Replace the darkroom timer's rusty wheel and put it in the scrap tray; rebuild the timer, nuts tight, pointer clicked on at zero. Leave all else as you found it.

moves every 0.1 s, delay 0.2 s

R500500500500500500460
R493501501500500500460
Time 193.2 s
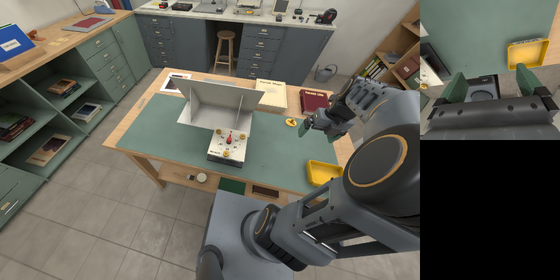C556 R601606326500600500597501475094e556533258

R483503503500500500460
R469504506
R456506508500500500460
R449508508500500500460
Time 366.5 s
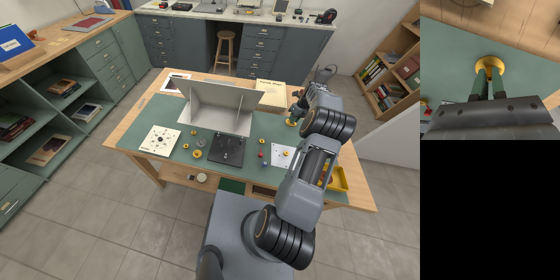C556 R618646383500600500597500523012e582573310

R484485476
R476486464
R470487457
R466488457
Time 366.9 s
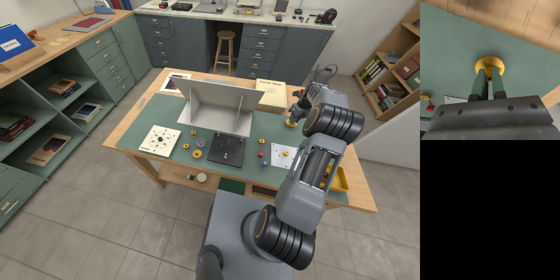C556 R613642375500600500597500523011e577560302

R463489459
R461489460
R459490463
R457491466
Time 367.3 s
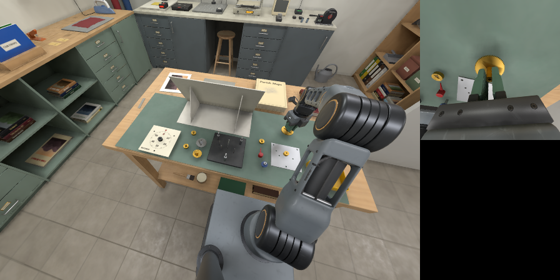C556 R599637358500600501597500523011e567545288

R454491469
R452491472
R451492476
R449493479
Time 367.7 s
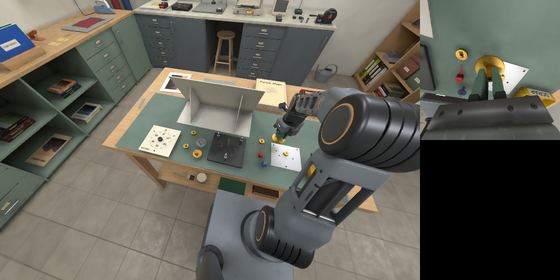C556 R583634345500600500597500523011e560538277

R448493482
R447493485
R445494489
R445495492
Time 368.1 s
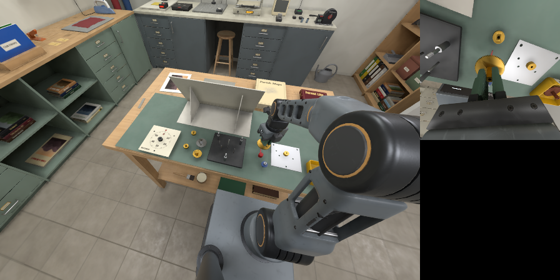C555 R559631334500600500597500523011e551533264

R449497495
R456499498
R470503500
R483506500
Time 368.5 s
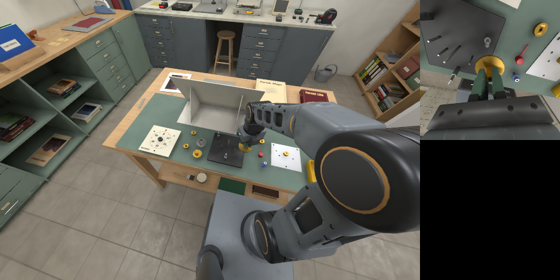C555 R539629331501600500597499523011e548533261

R493504501
R497501501
hold
hold
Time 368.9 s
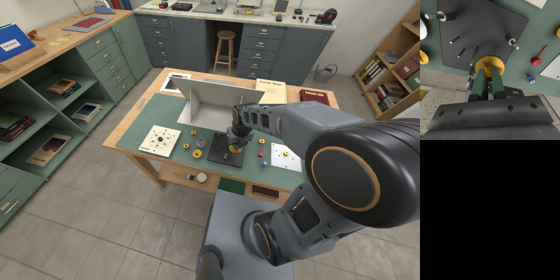C556 R530631331500600500597500523011e546533263

hold
R500500500
R500501500
R500503500
R500505500
R500506500
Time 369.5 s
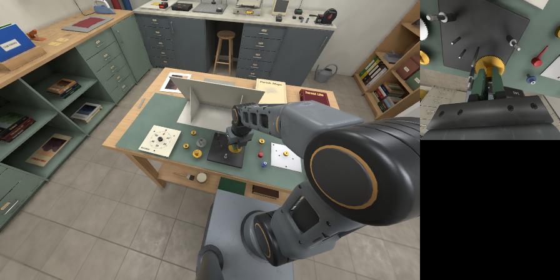C556 R530632331500600500597500523011e546533264

R500505500
R500505500
R500505500
R500505500
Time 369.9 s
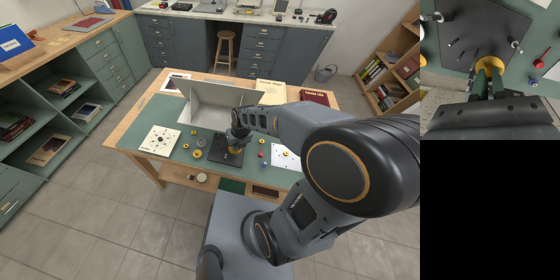C555 R530634331500600500597500523011e546534265

R500505500
R500505500
R500505500
R500505500
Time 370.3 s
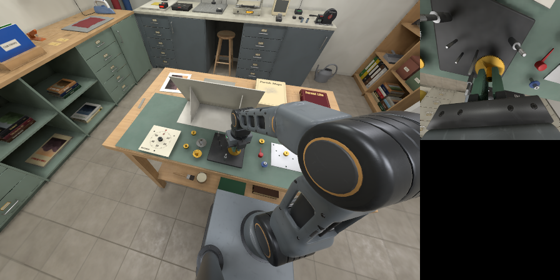C556 R530637331500600500597500523011e545534267

R500506500
R500506500
R500505500
R500505500
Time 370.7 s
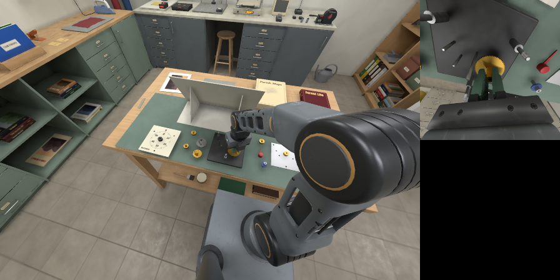C556 R530640331500600500597500523011e545534268

R500505500
R500505500
R500505500
hold
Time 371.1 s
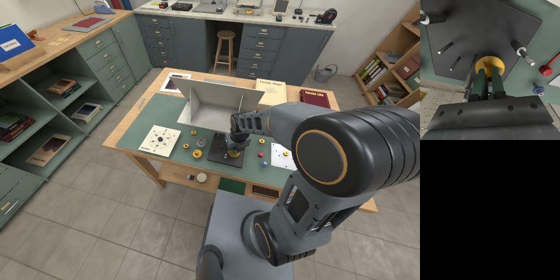C556 R530642331500600500597500523011e545535270

hold
R500501500500500500511
hold
hold
hold
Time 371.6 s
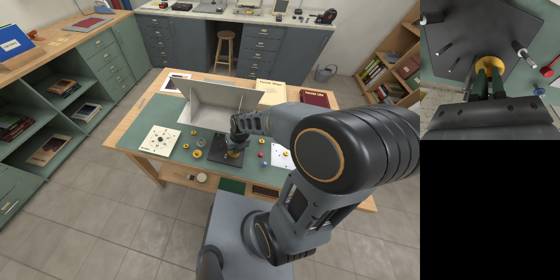C555 R530642331500600500597500523011e545535271

hold
hold
R500498500500500500505
R500489500
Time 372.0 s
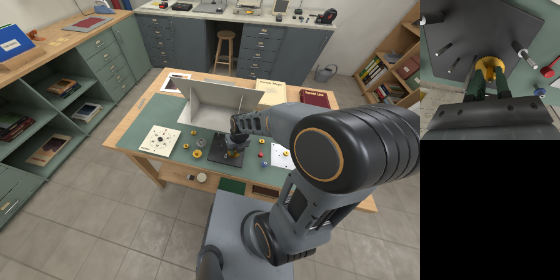C556 R530643331500600500597500523022e545535271

R499478500
R492468499
R482465497
R468473497
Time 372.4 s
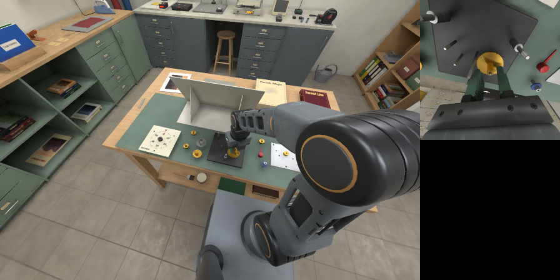C556 R529634331500600500597500523027e545534265

R456486500
R450499507
R450508513500500500500
R454516521
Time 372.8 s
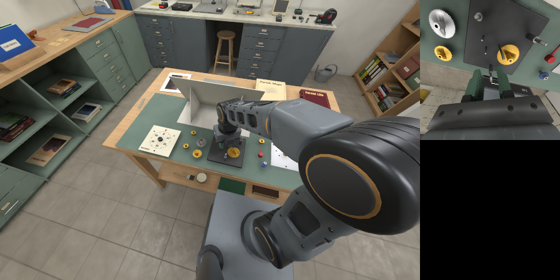C555 R512627331500600500597500523027e542534265

R459521526
R466524529
R474523528
R484520520
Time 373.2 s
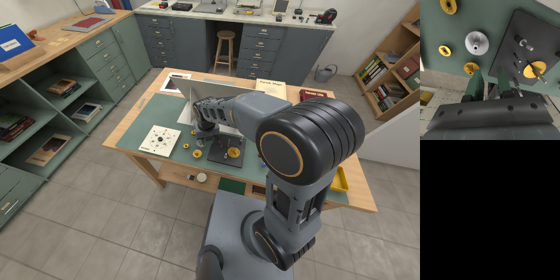C556 R495635341501600500597499523027e532540279

R493516511
R498509504
R500504501
hold
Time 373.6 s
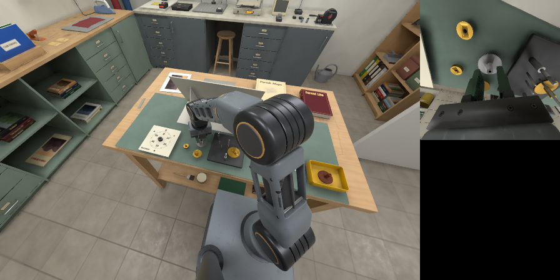C556 R490641346500600500597500523027e527545286

hold
hold
R500506500
R500511500
R500512500
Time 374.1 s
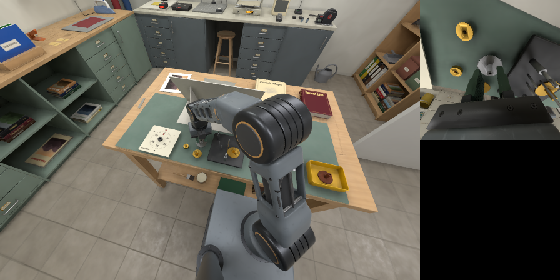C555 R490641346500600500597500523027e527545286

R500510500
R501506500
hold
hold
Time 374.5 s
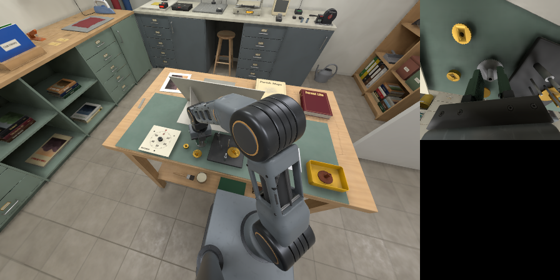C556 R490646346500600500597500523027e526547288

R500500500500500500472
hold
hold
hold
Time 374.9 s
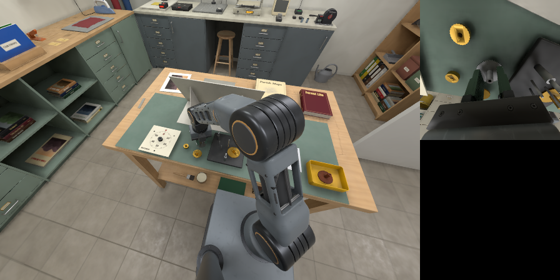C556 R490646346500600500597500523024e526547288

hold
hold
hold
hold
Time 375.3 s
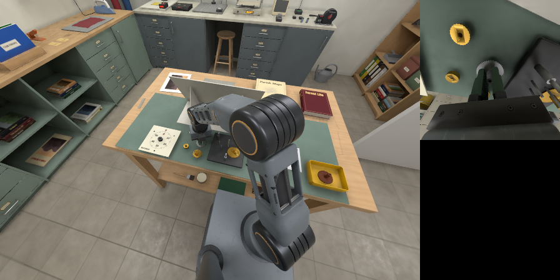C556 R490646346500600500597500523011e526547288

R503491499
R509481498
R520472495
R529468492
R536467490
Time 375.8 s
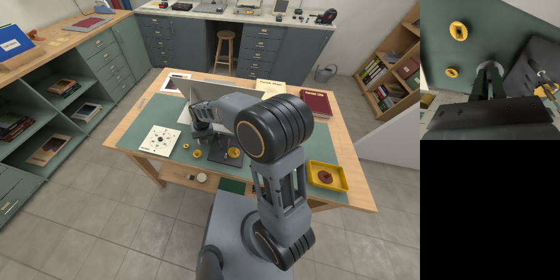C556 R494640345500600500597500523011e530543284

R538468490
R539471489
R540474489
R536481490
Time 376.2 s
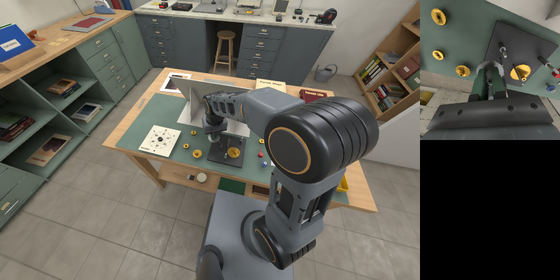C556 R510626341500600500597500523011e540536272

R529488493
R518498495
R509504497
R503505500
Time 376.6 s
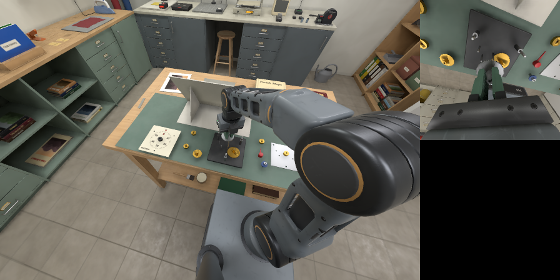C555 R522621338500600500597500523011e545534265

hold
hold
R500500500
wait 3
R500501499
R500502499
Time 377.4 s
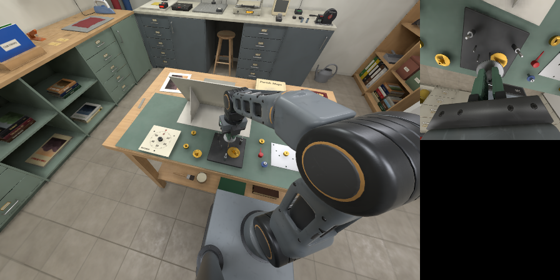C556 R523622338500600500597500523011e545534266

R500504500
R500505500
R500506500
R500505500
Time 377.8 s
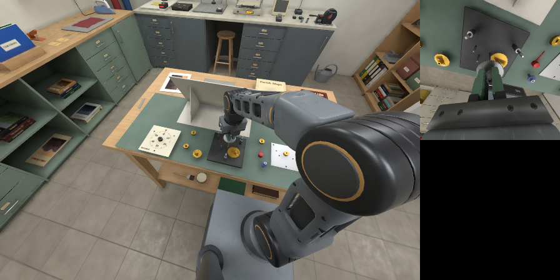C556 R523624338500600500597500523011e544534266

R500503500
hold
hold
R500507500
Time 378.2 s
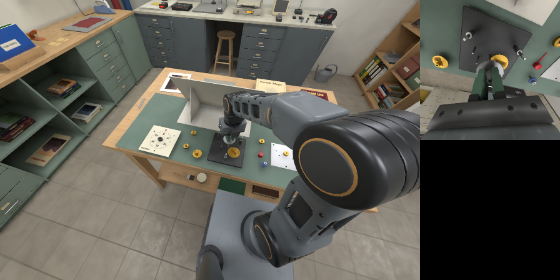C556 R523626338500600500597500523011e544534267

R500514500
R500518500
R500519500
R500520500
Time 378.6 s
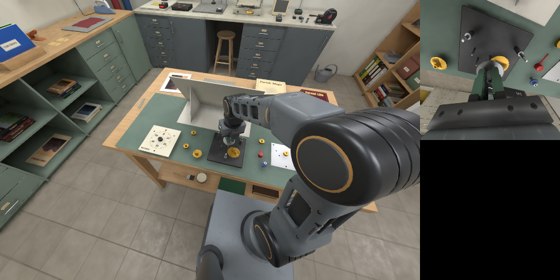C556 R523629338500600500597500523011e544535269

R500520500
R500519500
R500518500
R500513500
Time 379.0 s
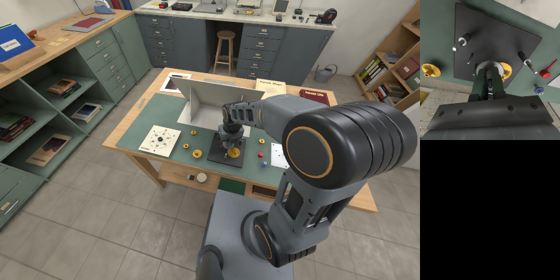C555 R523638338500600500597500523011e542536274

R500508500
hold
hold
R500501500500500500512
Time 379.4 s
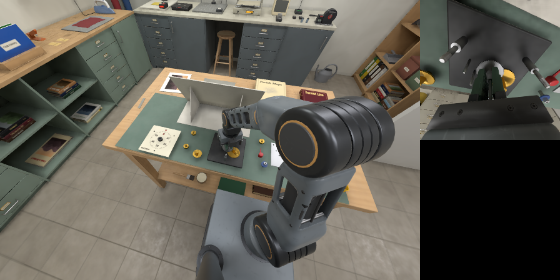C555 R523643338500600500597500523011e541537277

hold
hold
hold
R501498499
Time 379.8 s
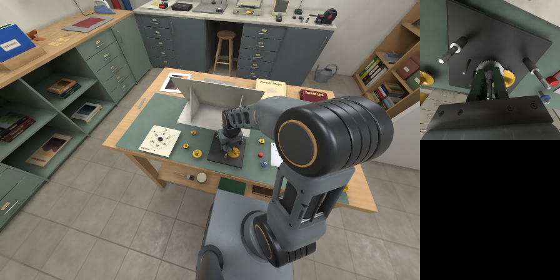C556 R523643338500600500597500523023e541537277

R501489499
R500477500500500500505
R497463500
R492456499
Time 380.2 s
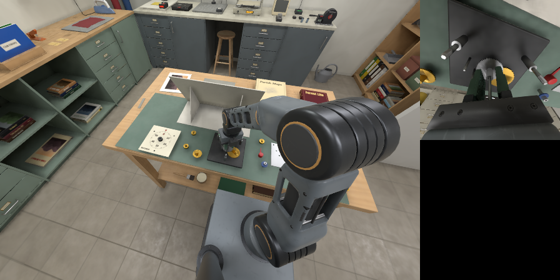C556 R523638337500600500597500523028e542536274

R481462496
R470476494
R459494492
R453508490
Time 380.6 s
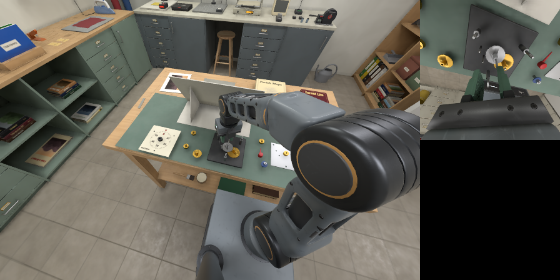C555 R515623336500600500597500523028e543534266

R452519490
R455526490
R460529492
R467530493
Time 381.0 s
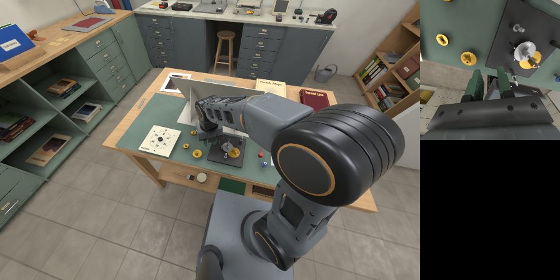C556 R496630332501600500597499523028e535536271

R479526495
R490519498
R497510499
R499504500
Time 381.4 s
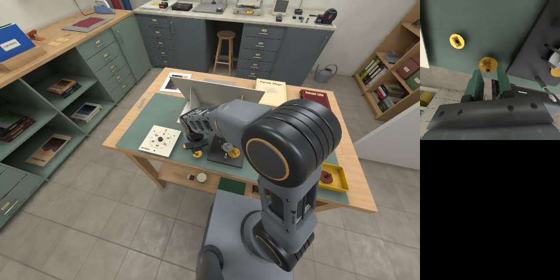C556 R486640330501600500597499523028e528540276

hold
hold
R500506500
R500511499
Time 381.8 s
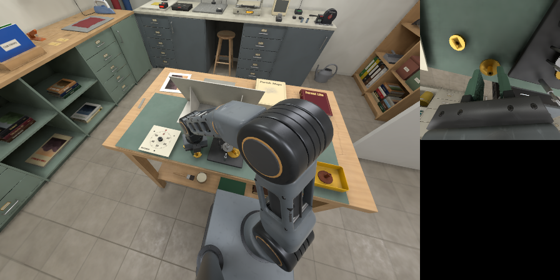C556 R486641330500600500597500523028e528540277

R500512499
R500509500
R501506500
hold
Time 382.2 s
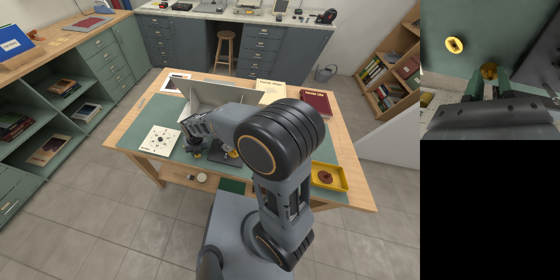C555 R486646329500600500597500523028e526542279

R500500500
R500499500500500500472
hold
R500500500
hold
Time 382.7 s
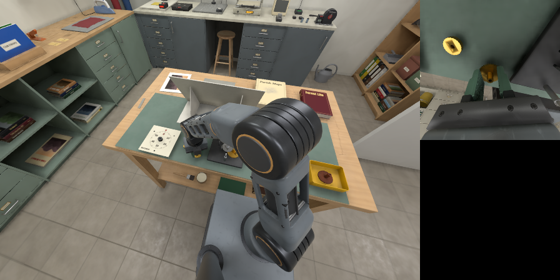C556 R486646329500600500597500523027e526542279

hold
hold
hold
hold
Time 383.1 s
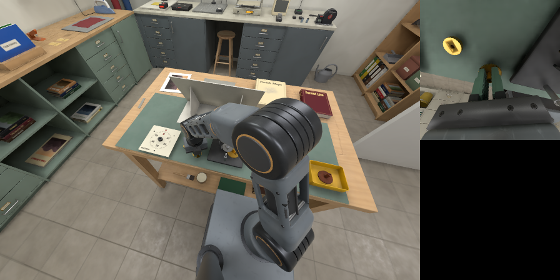C556 R486646329500600500597500523010e526542279

R504493501
R510486502
R523478505
R535474507
R542472509
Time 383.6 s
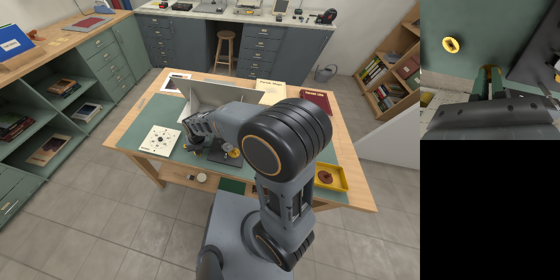C556 R491641330500600500597500523010e530539276

R544475509
R541481508
R536488507
R523498505
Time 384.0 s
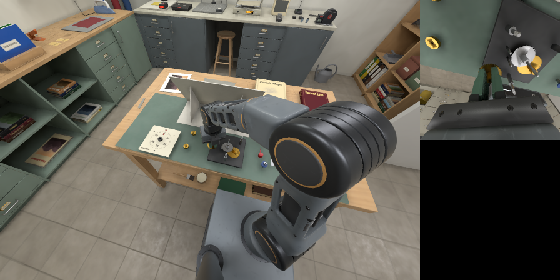C556 R508631334500600500597500523010e540535270

R511505503
R504506501
hold
hold
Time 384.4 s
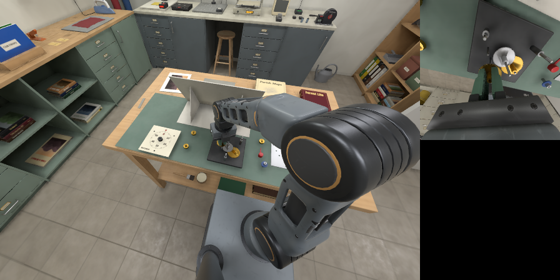C556 R515631336500600500597500523010e541535270

hold
R500500500
R500501500
R500502500
R500503500
R500505500
R500506500
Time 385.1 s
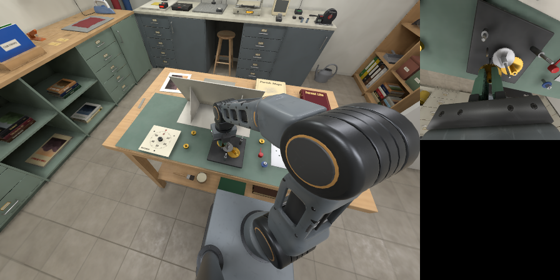C556 R515632336500600500597500523010e541535270

R500505500
R500505500
R500506500
R500506500
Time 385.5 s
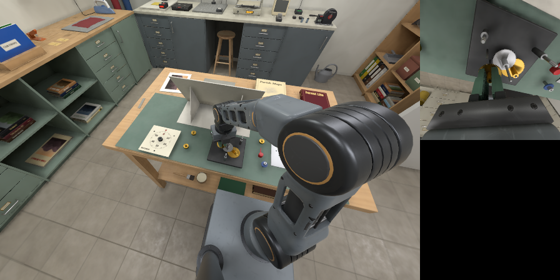C556 R515634336500600500597500523010e541536272

R500505500
R500505500
R500505500
R500506500
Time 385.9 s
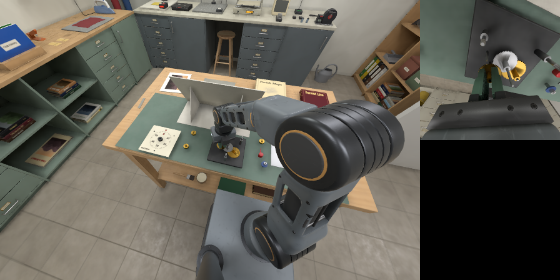C556 R515637336500600500597500523010e540536273

R500506500
R500506500
R500505500
R500505500
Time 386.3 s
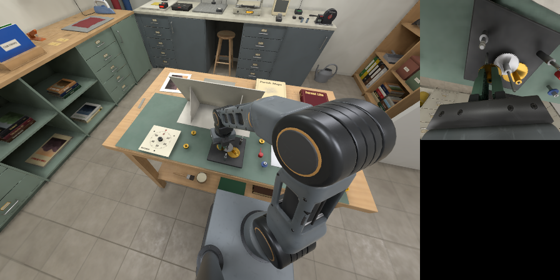C556 R515639336500600500597500523010e539537274

R500505500
R500506500
R500505500
R500503500
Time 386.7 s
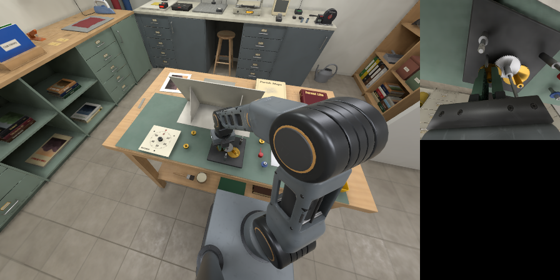C556 R515642336500600500597500523010e539537276

hold
hold
R500501500500500500513
hold
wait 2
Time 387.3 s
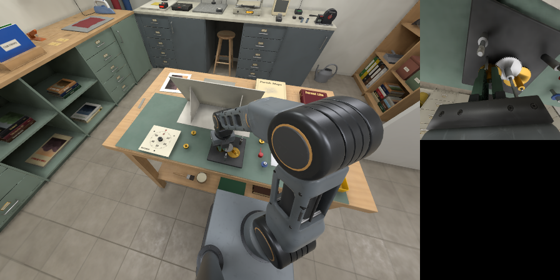C555 R515643336500600500597500523010e539538276

hold
hold
R501494500
R501482500
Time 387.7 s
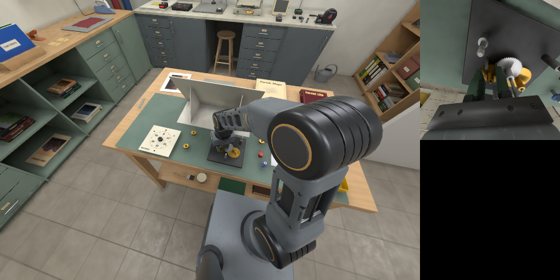C555 R515643336500600500597500523023e539538276

R501469500500500500505
R501459500
R509461496
R522471491
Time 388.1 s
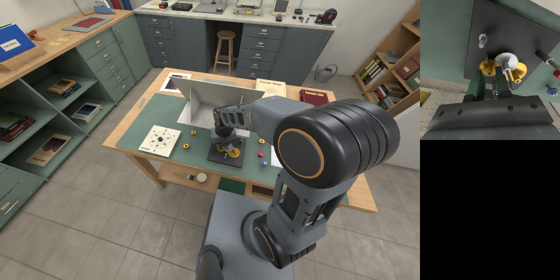C556 R515634336500600500597500523023e541535270

R535485486
R544497482
R549507479
R550513479
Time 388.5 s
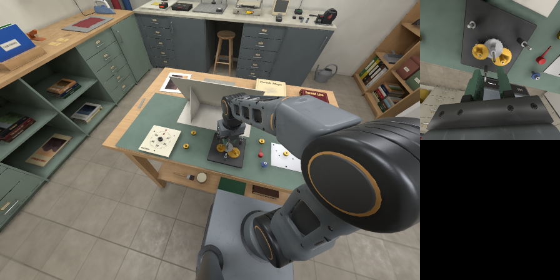C556 R526623331500600500597500523028e547532258

R550517479
R549520480
R546523481
R542525482
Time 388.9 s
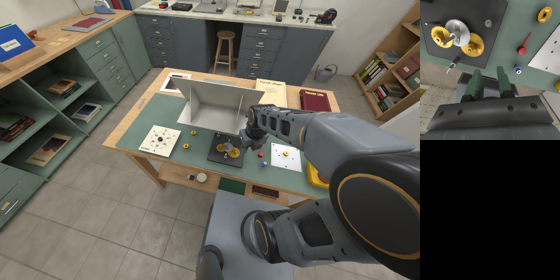C555 R547629323499600500597501523028e550532252

R532524486
R519521491
R509514496
R503507499
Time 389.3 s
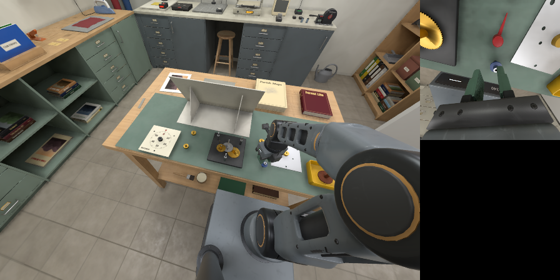C555 R562639316499600500597501523028e551532255

hold
hold
hold
R500504500
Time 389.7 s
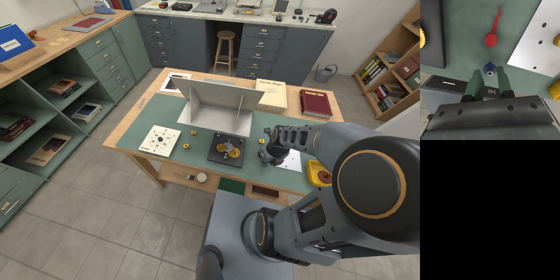C556 R564641316500600500597500523028e551532256

R500509500
R500510500
R500507500
R500504500
